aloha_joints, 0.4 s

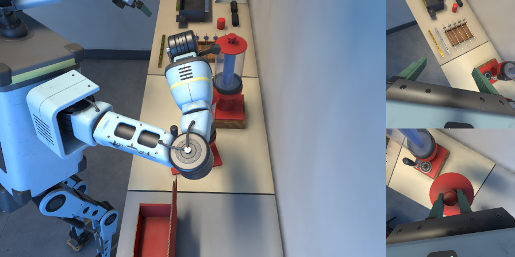R joints 97 80 -60 129 -93 99 57, 386 -381 341, 31 -6 -95, -17 -98 0, 31. L joints 118 24 -86 101 -111 89 76, 546 65 384, 59 0 -81, -1 -100 0, 110. Torso joints 488. Base. Camera -263 -894 1106, 50 42 -76, 65 -76 1
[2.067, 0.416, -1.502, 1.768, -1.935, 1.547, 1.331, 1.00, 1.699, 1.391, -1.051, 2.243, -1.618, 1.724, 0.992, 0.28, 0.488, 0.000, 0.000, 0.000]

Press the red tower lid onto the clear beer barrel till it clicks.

[2.062, 0.417, -1.504, 1.770, -1.936, 1.545, 1.333, 1.00, 1.702, 1.390, -1.048, 2.246, -1.621, 1.732, 0.992, 0.50, 0.489, 0.000, 0.000, 0.000]
